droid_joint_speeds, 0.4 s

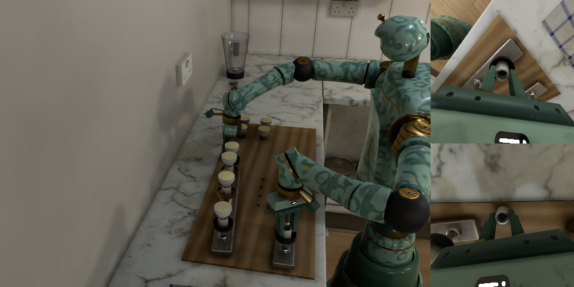R joints 99 8 -116 51 125 -75 51, 637 -98 958, 17 4 -99, 20 -98 -1, 28. L joints 107 81 -104 121 122 -104 -164, 374 384 1017, 0 0 -100, 84 54 0, 28. Torso joints 358. Base. Camera 373 1304 1821, 18 -84 -51, -98 -20 -1

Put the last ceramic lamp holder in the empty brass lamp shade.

[0.19, 0.05, -0.01, 0.13, 0.16, -0.13, -0.10, 1.00, 0.04, 0.01, -0.03, 0.01, 0.01, 0.01, 1.18, 0.61, -0.001, 0.000, 0.000, 0.000]
